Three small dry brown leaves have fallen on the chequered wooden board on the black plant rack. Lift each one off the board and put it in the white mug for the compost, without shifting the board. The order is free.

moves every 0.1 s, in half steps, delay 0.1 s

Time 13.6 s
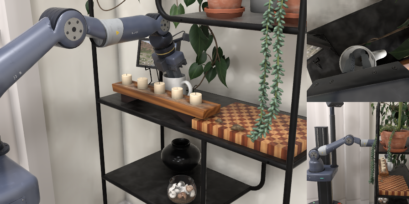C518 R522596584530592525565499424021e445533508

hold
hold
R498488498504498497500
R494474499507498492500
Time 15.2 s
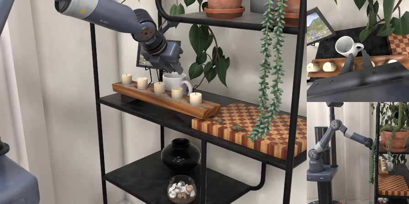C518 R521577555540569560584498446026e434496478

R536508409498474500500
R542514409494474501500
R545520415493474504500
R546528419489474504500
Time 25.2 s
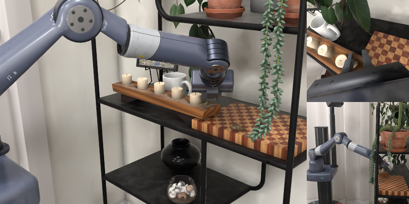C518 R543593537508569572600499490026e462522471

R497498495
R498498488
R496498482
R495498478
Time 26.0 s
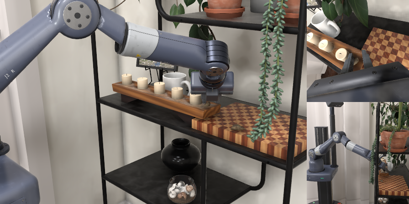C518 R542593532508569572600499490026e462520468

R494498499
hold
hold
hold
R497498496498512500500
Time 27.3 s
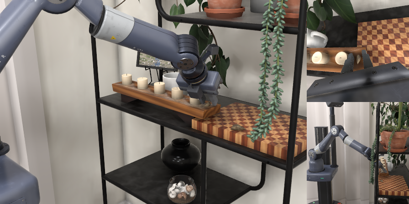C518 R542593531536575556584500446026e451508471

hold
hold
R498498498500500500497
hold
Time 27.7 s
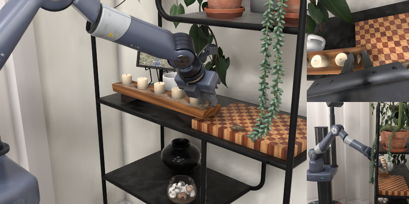C518 R542593531539576553581500441026e449506472

R500498500500500498496
R500498500
R498498498500500500497
R498498498
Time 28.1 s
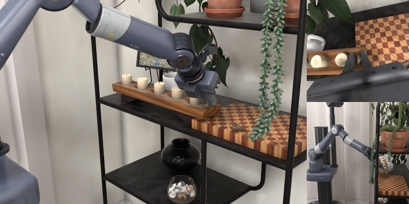C518 R542593531539576552581499441018e449506472

R498498498500500500497
hold
R498498500500500500497
hold
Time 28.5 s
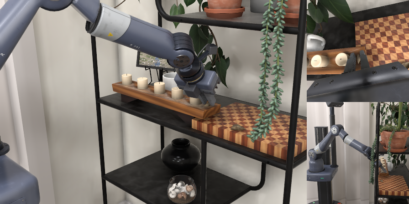C518 R542593531539576552581499441013e449506472

hold
hold
R500498498
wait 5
R498500498
hold
hold
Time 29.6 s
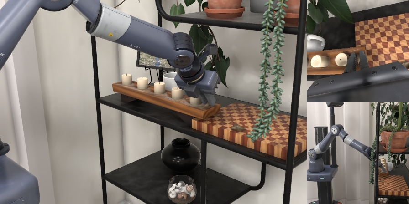C518 R542593531539576552581499441013e449506472

R499494496
R501486494502500500500
R501474494504502497500
R499466494504504497500
R494460499504506497500
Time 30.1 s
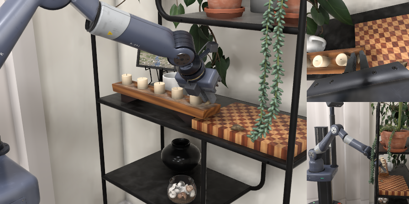C518 R542589530540574553580499440013e448504471

R487460507504506497500
R479464519504508497500
R473472528504510497500
R465480538504510497500
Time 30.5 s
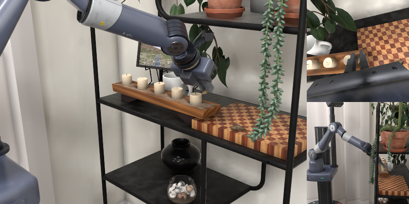C518 R540582532544573553577500437013e443500471

R458486546504510497500
R456492552502510498500
R457496558502510498500
R456502564500508500500
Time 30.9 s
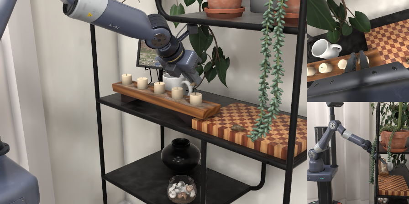C518 R530579543550570550571499430013e435497476

R457502568498508502500
R463504569497508505500
R467504568495508507500
R475504567492506510500
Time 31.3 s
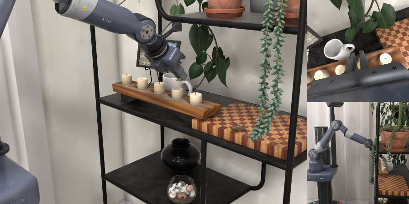C518 R523580557552572547568499426013e433498483

R481500565490504510500
R488500562488502513500
R493498555489502515500
R500496547489500515500
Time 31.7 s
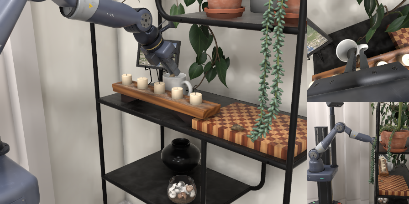C518 R519581571547579539565499424013e434504492

R502496540490500512500
R502496528493500508500
R501496516495498505500
R501496506
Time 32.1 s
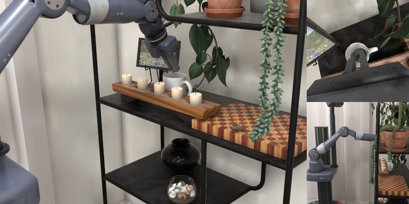C518 R519581581540586533565499424013e438514500

hold
hold
hold
R500510500498502502500
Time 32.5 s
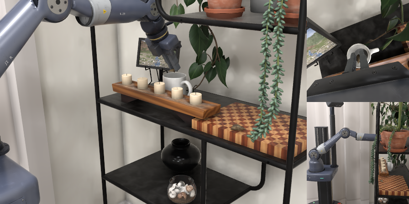C518 R519580582538587532566499425013e438516501

R503524504497502505500
R505538505495500505500
R507544505495500507500
R505544505495502507500
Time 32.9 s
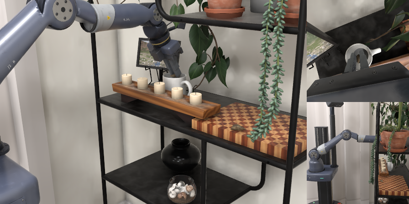C518 R520587583535589529565499424013e441520503

R505542505495500505500
R505532503497500505500
R504522499497500505506
hold
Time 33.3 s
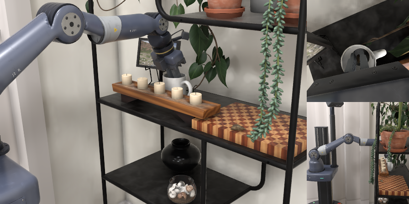C518 R521595584531591526565500424013e444530507

R500500498
hold
hold
hold
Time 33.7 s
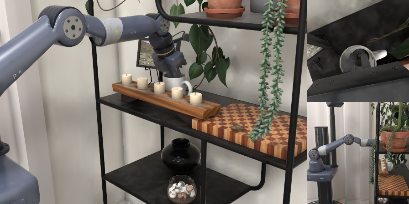C518 R522596584531592526565500424019e445532507

hold
R498496498
R496484499503502495500
R493470497507502492500
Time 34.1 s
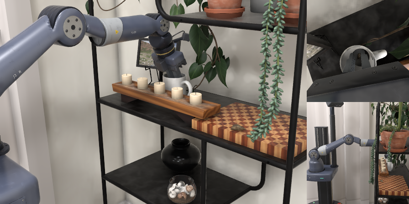C518 R522595584531591526565500424019e445531507

R488454492508502490500
R487446486510504488500
R487442476512508487500
R490446463511510485500
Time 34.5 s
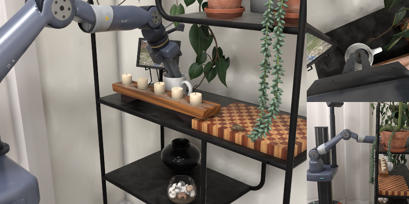C518 R520585582540586531562499422019e440520503

R495452448511512485500
R499462437510514488509
R504476423508516488500
R510486414508518488500
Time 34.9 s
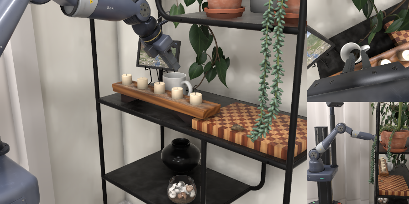C518 R519576571551579533555500416025e432504494

R519496406506518491500
R526502402503516493500
R532510401501516496500
R536516398500518500500
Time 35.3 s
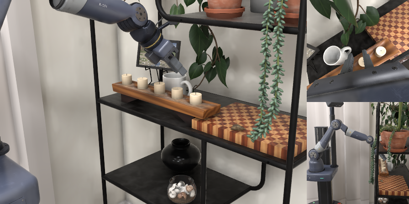C518 R524576550560574529544500410028e429496484

R542522399498518502500
R549524402499516504500
R550528408499516506500
R553530413497516507500
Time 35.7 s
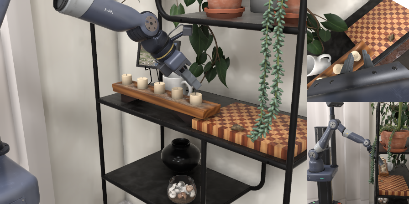C518 R533581529561576521532501405028e433495477

R553534421496512509500
R552536426496512511500
R550534434498512509500
R545530443498510509500
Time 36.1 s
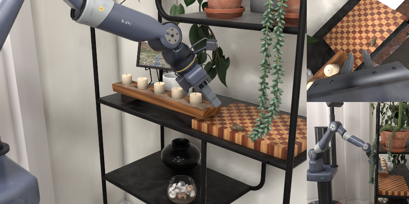C518 R545589512558581514522500403028e441500473

R539528453498508509500
R531522463499506506500
R521516475499504504500
R513510485499504504500
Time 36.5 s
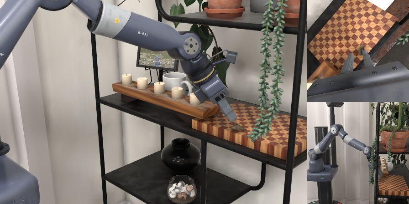C518 R553595502553584510517501401028e449506470

R505502493
R499500496
hold
hold
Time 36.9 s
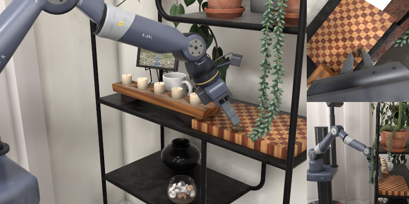C518 R554596501552585509516500401028e451508470

R504506501
R512514499500498498500
R514518499
R512516499
R508512500498500500500
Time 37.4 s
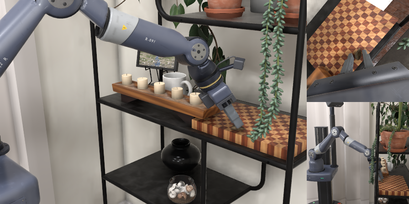C518 R557599501553585509517500401028e453510470

R504506499
R500502500
hold
hold
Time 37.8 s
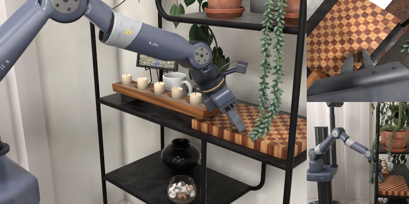C518 R558601501552585508517499401028e455512471

R498498498500500500497
R498498498500500500496
hold
R498498500500500500497
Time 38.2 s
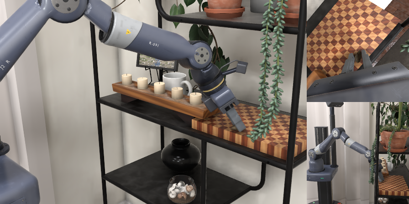C518 R558601501552585508517499401024e455512471

hold
R498498500500500500497
hold
hold
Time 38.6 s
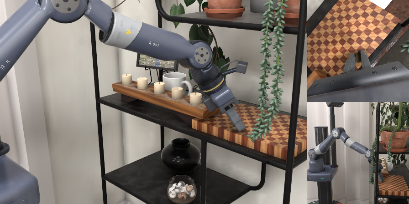C518 R558601501552585508517499401019e455512471

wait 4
R502490500501500496500
R504478501501498494500
R505462505502496491500
R506452511503496487500
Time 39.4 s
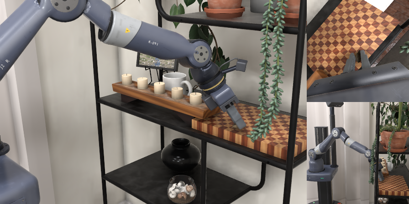C518 R559598502555583509518499402018e454510470

R500448520503494485500
R492448532503492483500
R479452545503492483500
R466462554503492487500
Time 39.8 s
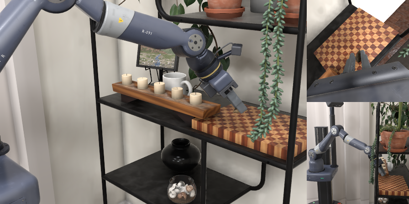C518 R559588506562577513522499402018e450506471

R454470565504490489500
R443478571502488491500
R431484578501486496500
R427490579502486498500
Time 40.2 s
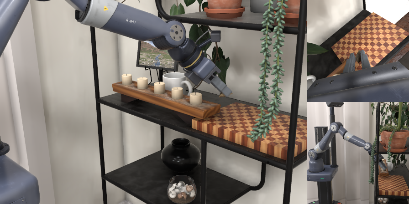C518 R550581520568571519529499404018e442501474

R425494579500484500500
R426496583498482502500
R428498587497480505500
R433500590497480507500
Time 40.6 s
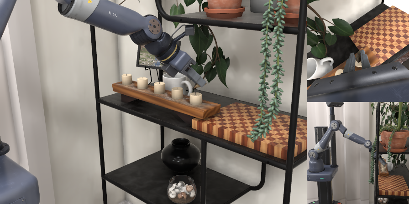C518 R534580538565571527540499408018e434497479

R442500592496480509500
R452500594494480511500
R466500593491480514500
R478498588489480517500
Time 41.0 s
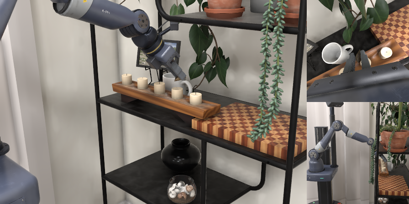C518 R522580559556576533553498415018e431499487

R488498578489482515500
R498498568491486514500
R502498549492490512500
R505498532495492507500
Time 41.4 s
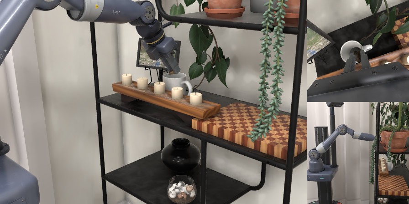C518 R519580577542584533564498423018e436510497

R503496514498496502500
hold
hold
R500498498
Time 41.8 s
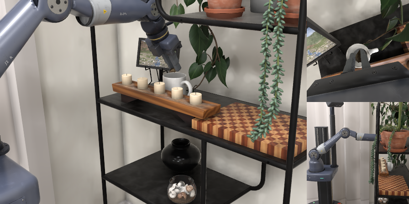C518 R519580581538587532566499425018e439516501

R500500500500500500500
R500510502498500502500
R501524506497500505500
R504536507495500505500
